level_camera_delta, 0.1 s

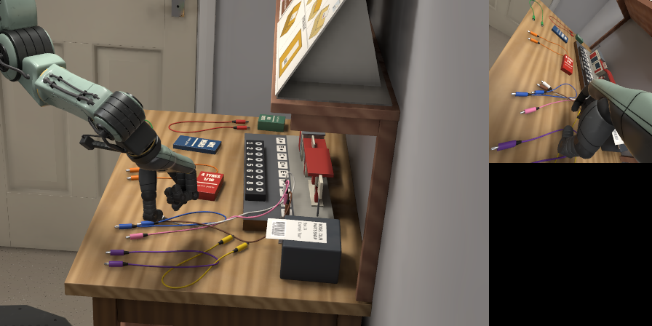R -106 792 1382, 14 98 -17, 54 7 84, 22, tips 22 28 129, 22 85 131, 8 53 90, -13 49 80. Camera 866, 2 44 90, 100 -5 0

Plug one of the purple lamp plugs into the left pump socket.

R462510459508503517499t500500500i500500500m500500500r500500500
